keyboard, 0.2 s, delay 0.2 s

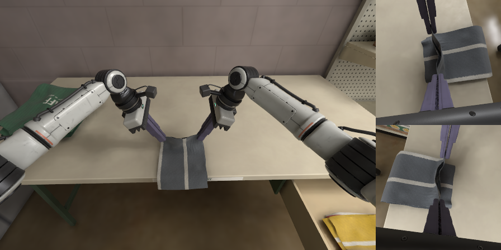R 47 449 475, -38 92 12, -3 -14 99, 2. L -94 450 471, 40 90 14, 3 14 -99, 3. Base. Head 0 40. Camera 1334, 0 64 77, 100 0 0

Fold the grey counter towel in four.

R> f9 w6 k1 x2 L> f8 w6 k1 z2
